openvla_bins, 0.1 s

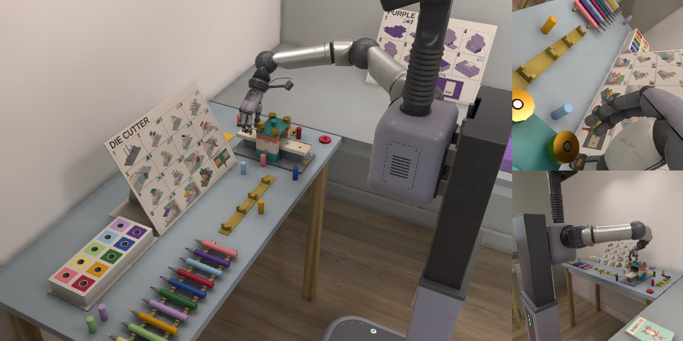R -11 -133 1680, 0 81 59, -55 49 -68, 29, tips 12 19 104, 20 61 106, 5 61 105, -8 34 55. Base. Camera 1007, 0 -81 -59

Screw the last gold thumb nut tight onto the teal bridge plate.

132 128 129 128 128 128 103 129 127 128 128 128 128 128 128 128 128 128 128 128 128 128
